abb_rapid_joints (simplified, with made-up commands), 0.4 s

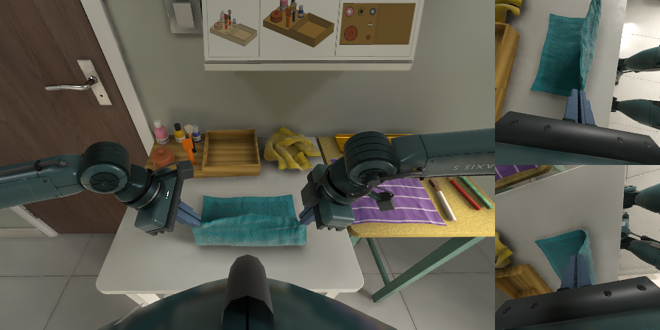R joints 96 49 -112 128 -103 60 -10, 366 -125 115, 12 22 -97, -99 0 -13, 2. L joints 68 58 -85 128 78 -59 -24, 362 115 112, 10 -45 -89, -99 0 -11, 2. Torso joints 410. Base. Head 0 46. Camera 110 0 539, 70 0 -72, 0 -100 0
T_ROB_R: MoveAbsJ [96.2,49.1,-111.8,128.0,-102.8,60.0,-9.5], v10, fine, tool0;
T_ROB_R: g_MoveTo 2.1;
T_ROB_L: MoveAbsJ [68.3,58.3,-84.5,127.7,77.5,-59.4,-23.6], v10, fine, tool0;
T_ROB_L: g_MoveTo 2.5;
Set_torso [409.7];
Set_base [0.0,0.0,0.0];
Set_head [0.0,45.7];

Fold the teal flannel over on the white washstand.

T_ROB_R: MoveAbsJ [93.1,41.2,-109.9,104.0,-82.6,60.0,-30.9], v300, fine, tool0;
T_ROB_R: g_MoveTo 0.5;
T_ROB_L: MoveAbsJ [72.2,47.2,-85.4,104.5,92.1,-66.7,-36.3], v300, fine, tool0;
T_ROB_L: g_MoveTo 0.0;
Set_torso [408.6];
Set_base [-0.1,0.0,0.0];
